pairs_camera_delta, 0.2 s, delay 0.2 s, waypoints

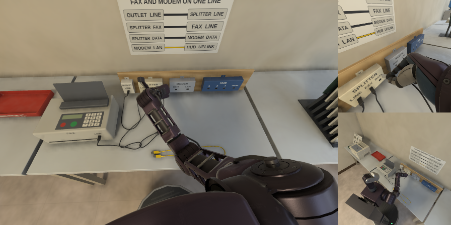R -51 -121 697, -30 -14 94, 91 -35 24, 1, tips 12 28 105, 14 45 106, 5 38 53, -9 35 47, -18 35 42. Base. Head -19 55. Camera 656, 0 -57 -82

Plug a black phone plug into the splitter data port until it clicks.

position x=+0 y=+2 z=+8 rotation rx=-2.0 ry=-5.0 rz=+5.9 grip=-1 thumb thumb_x=+2 thumb_y=+20 thumb_z=-7 index index_x=+4 index_y=-20 index_z=-9 middle middle_x=+0 middle_y=-1 middle_z=+1 ring ring_x=+0 ring_y=-1 ring_z=+1 little little_x=+0 little_y=+0 little_z=+0 | base forward=+0 left=+0 turn_left=+0.0
